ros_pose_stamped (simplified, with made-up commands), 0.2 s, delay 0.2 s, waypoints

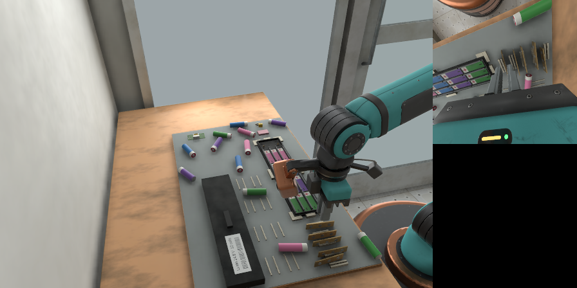R 542 -97 68, 0 0 -100, 44 90 0, 12. Camera 993 235 648, -39 -71 -58, -86 51 -6
pose: {position: {x: 0.5419, y: -0.0971, z: 0.0682}, orientation: {x: -0.225, y: -0.974, z: -0.001, w: 0.001}}
gripper: {position: 0.0123}

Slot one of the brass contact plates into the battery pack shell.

pose: {position: {x: 0.5425, y: -0.0977, z: 0.0513}, orientation: {x: -0.224, y: -0.975, z: -0.001, w: 0.000}}
